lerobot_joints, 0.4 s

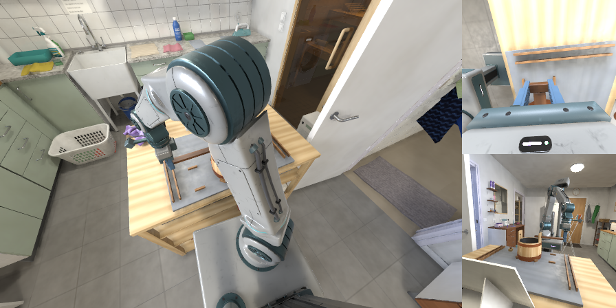R joints -42 15 -9 113 3 52 115, 419 244 1042, 0 0 -100, 99 10 0, 35. Torso joints 543. Base. Head -18 51. Camera -4 126 1548, 60 -20 -78, -31 -95 0
{"j1.pos": -42.1, "j2.pos": 15.0, "j3.pos": -9.3, "j4.pos": 113.0, "j5.pos": 3.1, "j6.pos": 52.0, "j7.pos": 115.2, "grip.pos": 32, "t1.pos": 542.6, "forward.pos": 0.0, "left.pos": 0.0, "turn_left.pos": 0.0, "pan.pos": -18.1, "tilt.pos": 50.9}

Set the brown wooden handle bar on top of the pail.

{"j1.pos": -35.9, "j2.pos": 11.4, "j3.pos": -12.0, "j4.pos": 118.2, "j5.pos": 3.2, "j6.pos": 50.6, "j7.pos": 106.3, "grip.pos": 23, "t1.pos": 542.6, "forward.pos": 0.1, "left.pos": 0.0, "turn_left.pos": 0.0, "pan.pos": -18.2, "tilt.pos": 50.9}
